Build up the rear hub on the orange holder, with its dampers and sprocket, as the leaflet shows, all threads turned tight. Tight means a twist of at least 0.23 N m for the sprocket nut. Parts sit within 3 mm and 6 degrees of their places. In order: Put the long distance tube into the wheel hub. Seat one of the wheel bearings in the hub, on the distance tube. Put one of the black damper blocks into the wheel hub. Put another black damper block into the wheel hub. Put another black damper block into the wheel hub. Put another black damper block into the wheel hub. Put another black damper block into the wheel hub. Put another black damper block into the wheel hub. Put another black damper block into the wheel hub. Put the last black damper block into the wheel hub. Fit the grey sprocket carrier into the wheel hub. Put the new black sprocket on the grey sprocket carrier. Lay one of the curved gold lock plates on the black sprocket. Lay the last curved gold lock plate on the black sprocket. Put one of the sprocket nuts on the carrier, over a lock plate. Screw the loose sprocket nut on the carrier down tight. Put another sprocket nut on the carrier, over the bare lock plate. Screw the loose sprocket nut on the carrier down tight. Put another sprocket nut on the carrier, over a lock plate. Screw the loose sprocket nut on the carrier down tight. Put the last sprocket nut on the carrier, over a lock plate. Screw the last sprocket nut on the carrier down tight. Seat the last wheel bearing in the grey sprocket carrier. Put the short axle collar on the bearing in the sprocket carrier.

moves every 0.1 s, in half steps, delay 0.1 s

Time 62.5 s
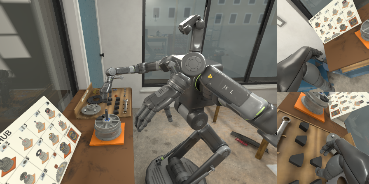C526 R440644511500600500467500405044t515517624i524576625m506576625r490540566l479540559e509598577 L514581356500600500597500524096t515512623i521394624m504394625r487393622l472396602e599570329

R501512502
hold
hold
hold
Rt500505500i500495500m500495500
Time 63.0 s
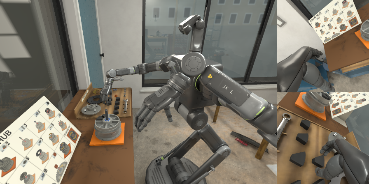C526 R440647511500600500467500405044t515517624i524576625m506576625r490540566l479540559e510599576 L514580356500600500597500524096t515512623i521394624m504394625r487393622l472396602e599570329

hold
Ri500495500m500495500
Rt500504500i500495500m500495500
Ri500495500m500495500
